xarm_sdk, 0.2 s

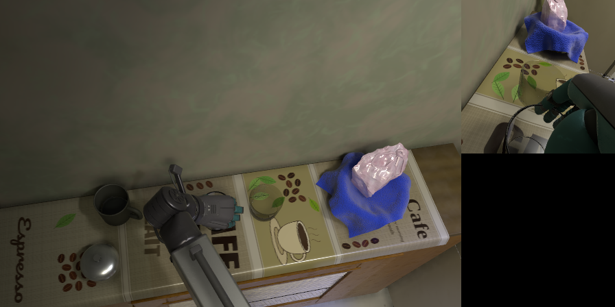R 675 -429 964, 18 -28 -94, -82 -57 1, 73, tips 14 1 123, 21 89 123, 4 88 123, -12 85 120, -28 86 105. Camera 460 -65 1982, 23 -43 -87, -83 -56 6
arm.set_servo_cartesian([674.7, -428.9, 963.8, 179.5, -19.4, -54.8])
arm.set_gripper_position(662)
arm.move_thumb(14.3, 1.0, 122.7)
arm.move_index(21.5, 89.0, 122.8)
arm.move_middle(3.6, 87.9, 123.0)
arm.move_ring(-12.4, 85.2, 119.6)
arm.move_little(-28.0, 86.0, 105.3)

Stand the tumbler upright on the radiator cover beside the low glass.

arm.set_servo_cartesian([674.8, -428.2, 963.8, 179.5, -19.3, -54.7])
arm.set_gripper_position(528)
arm.move_thumb(14.8, 10.5, 122.7)
arm.move_index(21.0, 83.5, 123.3)
arm.move_middle(3.7, 86.4, 122.9)
arm.move_ring(-12.4, 85.4, 119.6)
arm.move_little(-28.0, 85.2, 105.2)
